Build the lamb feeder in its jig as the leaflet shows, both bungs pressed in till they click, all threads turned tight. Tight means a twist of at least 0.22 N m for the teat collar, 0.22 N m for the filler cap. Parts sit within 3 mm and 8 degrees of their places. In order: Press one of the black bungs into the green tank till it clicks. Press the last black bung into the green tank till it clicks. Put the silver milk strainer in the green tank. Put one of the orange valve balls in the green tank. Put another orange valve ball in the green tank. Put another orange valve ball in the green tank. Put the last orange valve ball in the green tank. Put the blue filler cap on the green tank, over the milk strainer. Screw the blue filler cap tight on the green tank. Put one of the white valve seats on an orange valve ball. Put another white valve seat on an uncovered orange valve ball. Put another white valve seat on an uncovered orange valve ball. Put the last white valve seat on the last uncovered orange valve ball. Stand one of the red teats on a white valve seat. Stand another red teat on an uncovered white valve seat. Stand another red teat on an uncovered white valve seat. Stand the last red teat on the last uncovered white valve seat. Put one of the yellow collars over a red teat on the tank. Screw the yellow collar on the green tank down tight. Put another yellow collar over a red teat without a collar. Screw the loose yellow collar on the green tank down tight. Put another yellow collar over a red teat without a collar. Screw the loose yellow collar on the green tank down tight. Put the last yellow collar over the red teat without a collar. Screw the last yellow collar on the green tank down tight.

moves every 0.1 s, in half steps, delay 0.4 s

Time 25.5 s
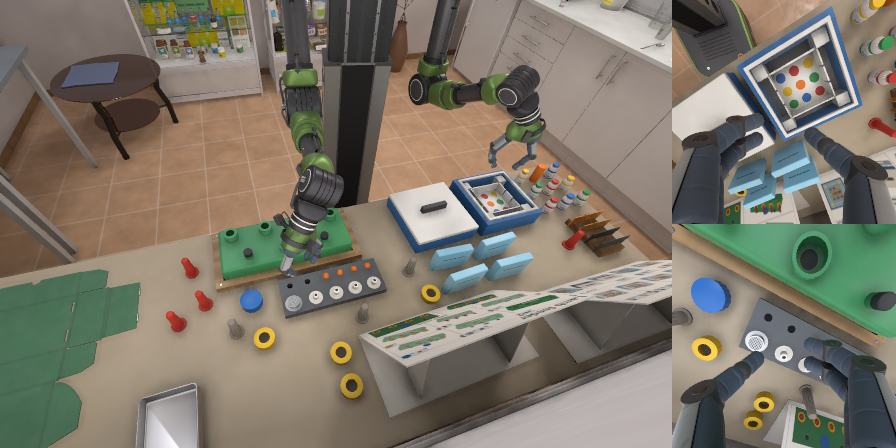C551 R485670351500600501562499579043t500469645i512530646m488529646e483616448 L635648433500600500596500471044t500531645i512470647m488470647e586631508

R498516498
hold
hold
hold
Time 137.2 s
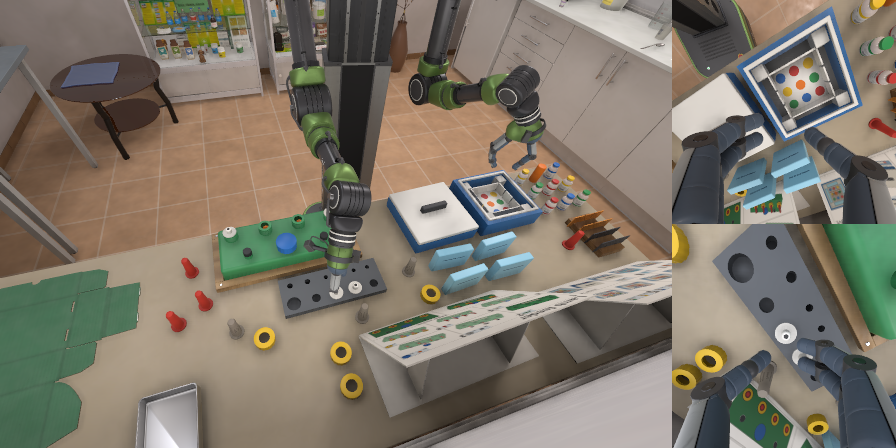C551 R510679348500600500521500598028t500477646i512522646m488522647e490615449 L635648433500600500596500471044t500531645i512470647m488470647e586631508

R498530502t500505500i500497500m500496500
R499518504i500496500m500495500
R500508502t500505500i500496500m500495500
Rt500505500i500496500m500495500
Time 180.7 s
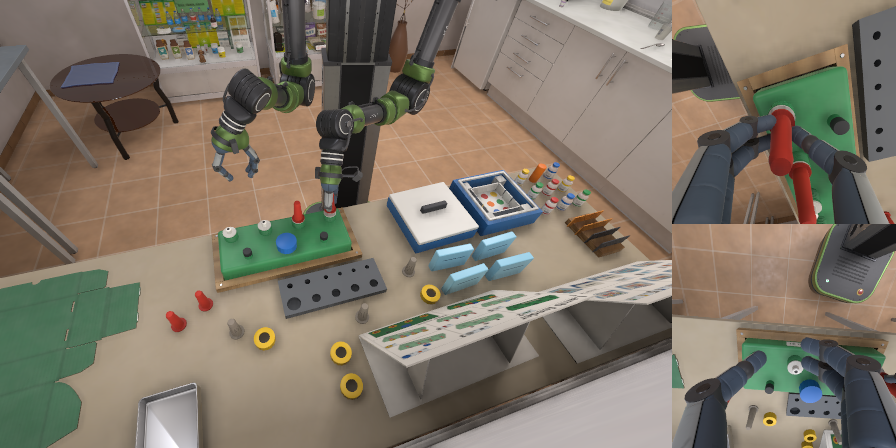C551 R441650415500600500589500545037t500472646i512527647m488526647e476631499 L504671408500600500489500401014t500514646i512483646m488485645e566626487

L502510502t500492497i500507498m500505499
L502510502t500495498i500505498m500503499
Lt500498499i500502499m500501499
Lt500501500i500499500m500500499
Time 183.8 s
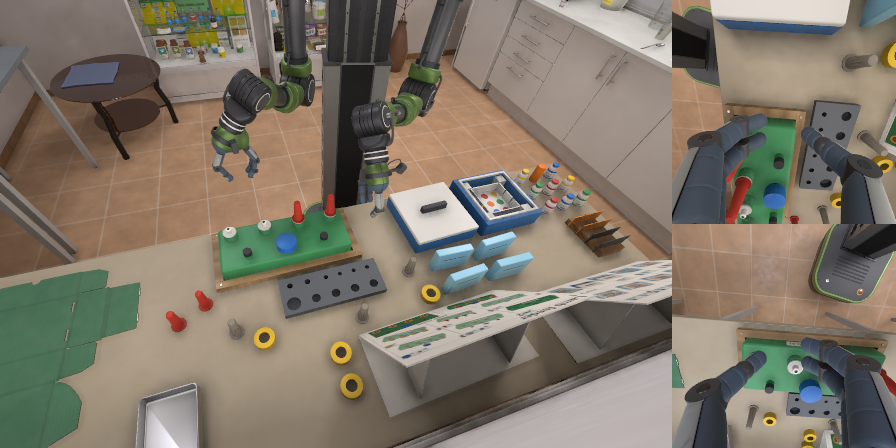C551 R441650415500600500589500545037t500472646i512527647m488526647e476631499 L536660395500600500533501406037t500528646i512473647m488474647e573627484

hold
L506500499
hold
hold
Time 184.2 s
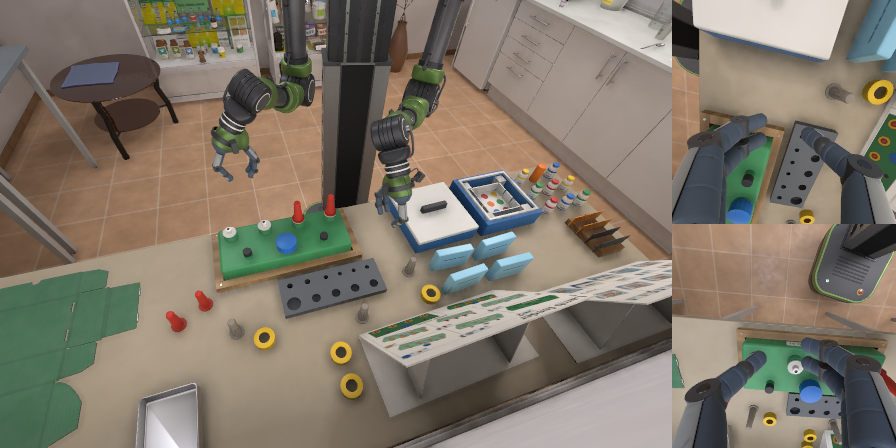C551 R441650415500600500589500545037t500472646i512527647m488526647e476631499 L547664391500600500546500411037t500528646i512473647m488474647e575627483

hold
B501498497
B505491488
B510481475
B516471461
B520462449
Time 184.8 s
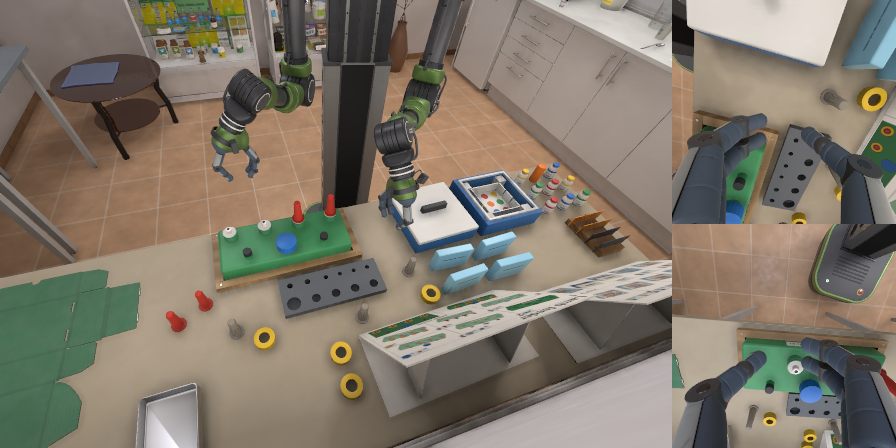C551 R441650415500600500589500545037t500472646i512527647m488526647e476631499 L548664390500600500547500412037t500528646i512473647m488474647e575627483

B524453438
B526447431
B528443425
B529442422
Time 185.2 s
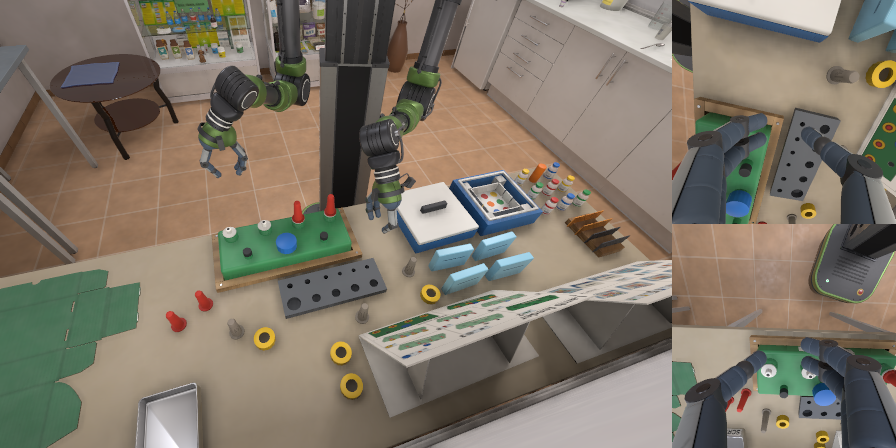C551 R425649418499600500593501538037t500472646i512527647m488526647e463631498 L530664384499600500539500408037t500528646i512473647m488474647e559627471

B529441422
B527443425
B526447430
B524453437
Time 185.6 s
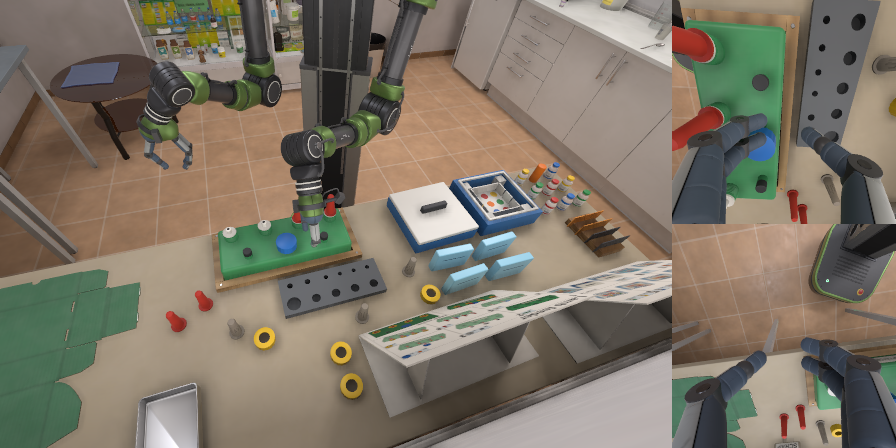C551 R382650429500600500598500518037t500472646i512527647m488526647e437631500 L478665374500600500520500402037t500528646i512473647m488474647e525627454

B521460446
B516469458
B511479471
B506489484
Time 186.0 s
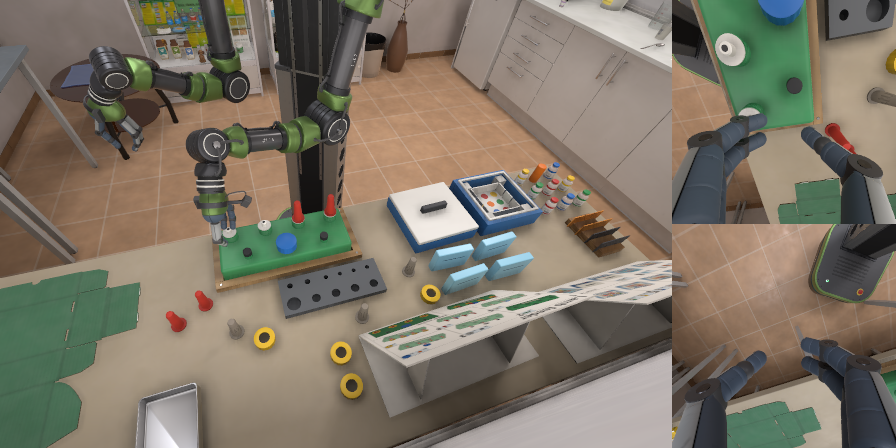C551 R342650450500600500600500496037t500472646i512527647m488526647e413631507 L424665376500600500498500400037t500528646i512473647m488474647e489627444

hold
hold
hold
hold
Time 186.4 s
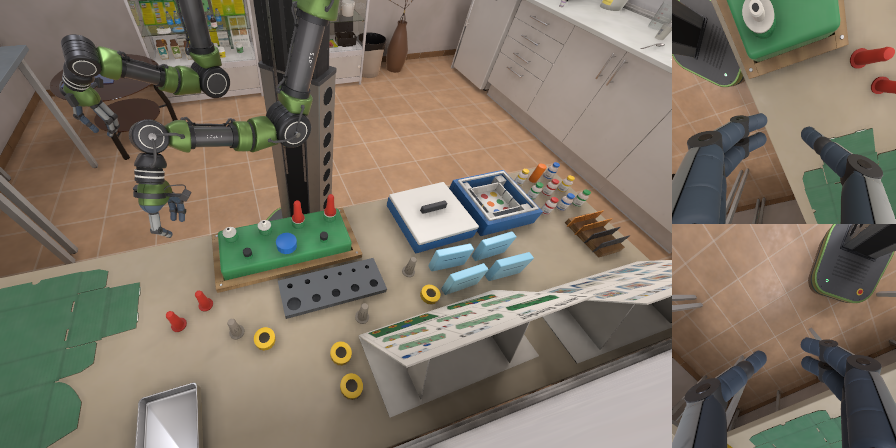C551 R324650465500600500599500485037t500472646i512527647m488526647e402631513 L397665382500600500487500401037t500528646i512473647m488474647e473627442

hold
hold
hold
hold
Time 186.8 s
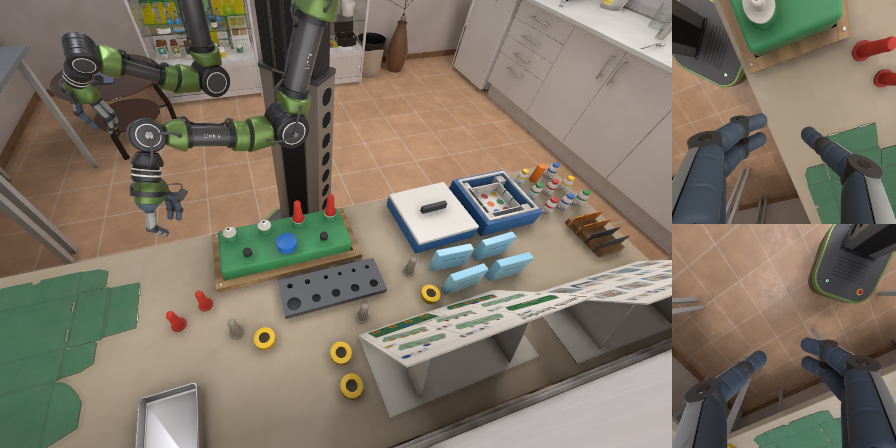C551 R325649465500600500599500485037t500472646i512527647m488526647e402631512 L398664382500600500487500401037t500528646i512473647m488474647e473627442

hold
L517502481500492500500
L527506460500484500500
L541512436500474500500
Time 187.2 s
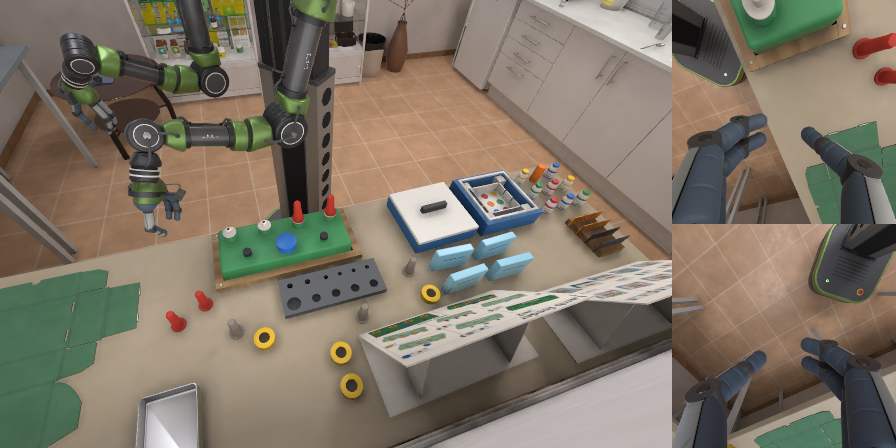C551 R324650465500600500599500485037t500472646i512527647m488526647e402631512 L397664382500600500487500401037t500528646i512473647m488474647e473627442

L548514420500466500500
L558516406500462500500
L563516399500458500500
L566518396498458500500
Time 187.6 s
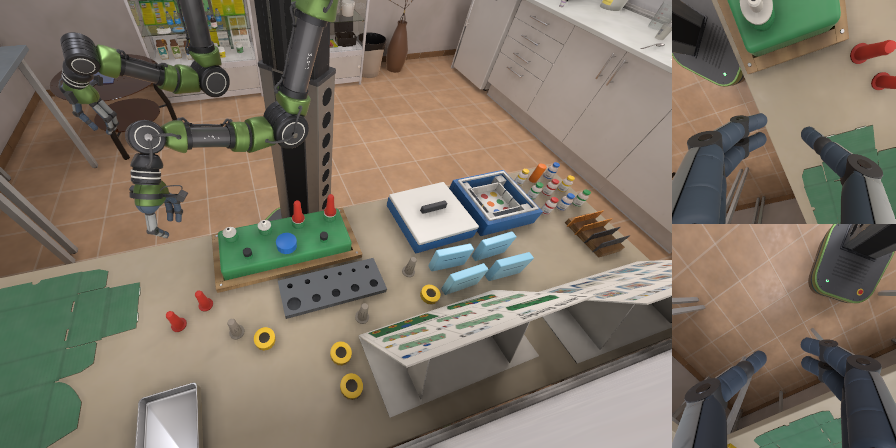C551 R324650465500600500599500485037t500472646i512527647m488526647e402631512 L400665378500600500492500400037t500528646i512473647m488474647e473626440

L566520396498456500500
L562522403498460500500
L556524415498462500500
L544528431500468500500
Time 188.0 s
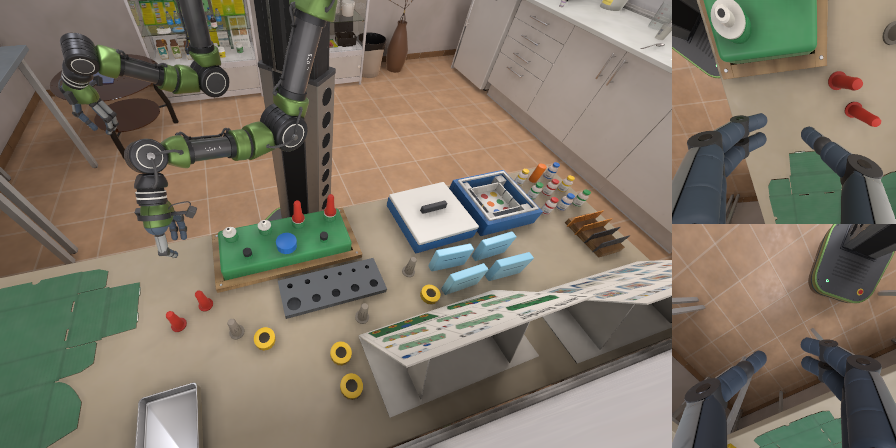C551 R324650465500600500599500485037t500472646i512527647m488526647e402631512 L409668363500600501514501401037t500528646i512473647m488474647e472625434

L533532449500474498500
L521530470
L512526488498492500500
L506516497
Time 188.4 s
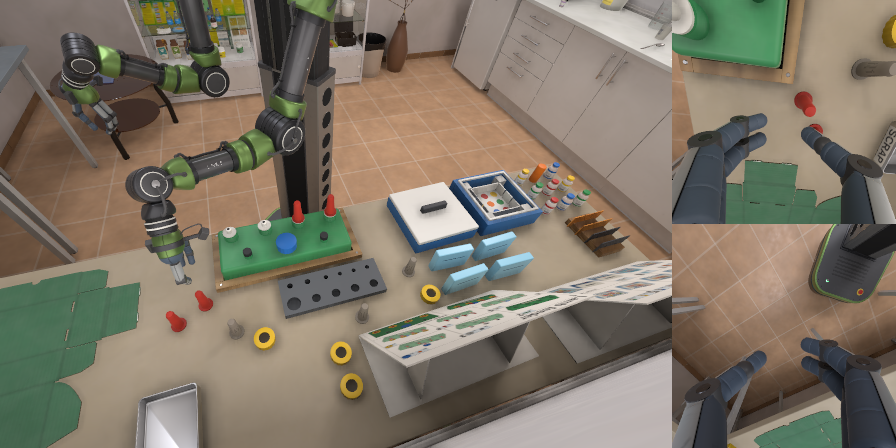C551 R324650465500600500599500485037t500472646i512527647m488526647e402631512 L418672347500600500536500407037t500528646i512473647m488474647e470622426

hold
hold
hold
hold
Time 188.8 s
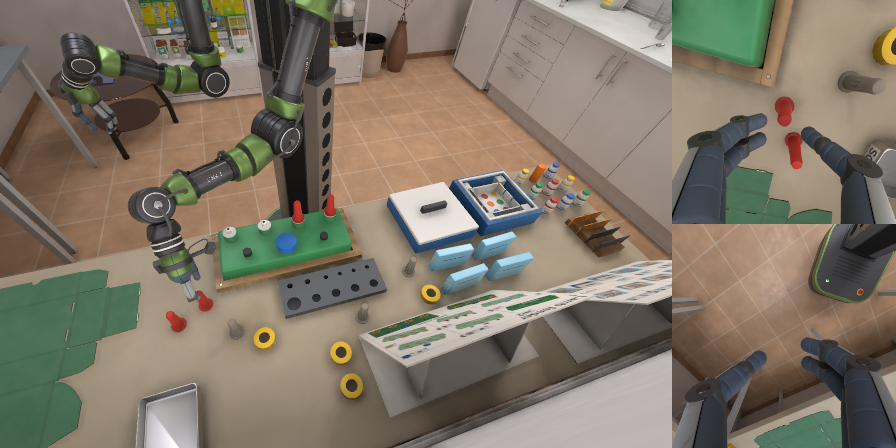C551 R324650465500600500599500485037t500472646i512527647m488526647e402631512 L421677342500600500544500410037t500528646i512473647m488474647e470621424

hold
L500500502
L498500502
hold
L500498502
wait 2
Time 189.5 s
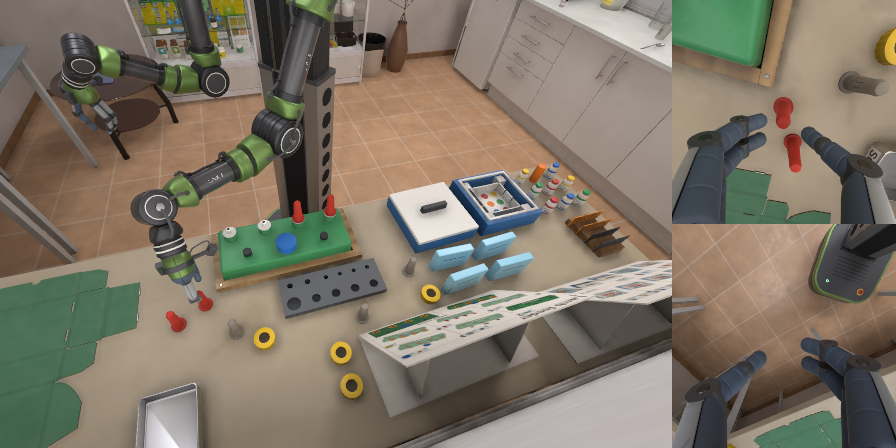C551 R324650465500600500599500485037t500472646i512527647m488526647e402631512 L421678342500600500545500411037t500528646i512473647m488474647e470621424

L502520500
L502542500500498500500
L502560498
L502564500
L502560500500498500500
